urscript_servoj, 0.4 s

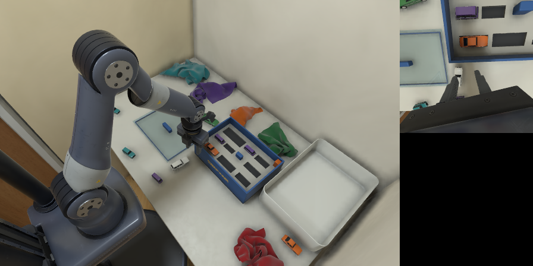R joints -2 36 103 0 41 -12, 449 15 919, 1 0 -100, 26 -97 0, 40. Torso joints 547. Base. Camera 150 -399 1690, 38 47 -80, 78 -63 -1
servoj([-0.0392, 0.6233, 1.7978, -0.0030, 0.7149, -0.2167])
rq_move(162)
set_torso([0.547])
set_base([0.000, 0.000, 0.0000])

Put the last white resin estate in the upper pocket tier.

servoj([-0.1376, 0.7128, 1.9505, 0.0018, 0.4851, 0.2190])
set_base([0.000, 0.000, 0.0001])
